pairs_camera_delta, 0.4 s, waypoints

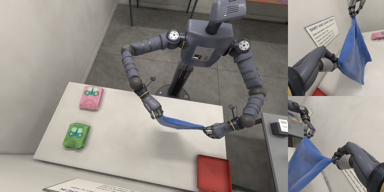R 87 106 768, 33 74 58, 52 37 -77, 0, tips 15 45 122, 21 56 125, 4 55 124, -12 51 122, -28 53 109. L 389 211 841, -43 27 86, 80 -33 50, 0, tips 16 -42 125, 23 -53 126, 4 -50 125, -12 -47 122, -28 -49 109. Base. Camera 1298, 1 -42 -91

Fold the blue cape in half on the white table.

R: position x=-24 y=+33 z=-4 rotation rx=-0.3 ry=+3.2 rz=+7.7 thumb thumb_x=+1 thumb_y=+7 thumb_z=-3 index index_x=-1 index_y=-7 index_z=-3 middle middle_x=+0 middle_y=-2 middle_z=-1 ring ring_x=+0 ring_y=+0 ring_z=+0 little little_x=+0 little_y=+0 little_z=+0 | L: position x=-13 y=+21 z=-28 rotation rx=-4.9 ry=-4.1 rz=-7.7 thumb thumb_x=+1 thumb_y=-18 thumb_z=-6 index index_x=-3 index_y=+13 index_z=-4 middle middle_x=+0 middle_y=+4 middle_z=-2 ring ring_x=+0 ring_y=+0 ring_z=+0 little little_x=+0 little_y=+0 little_z=+0 | base forward=+0 left=+0 turn_left=+0.0
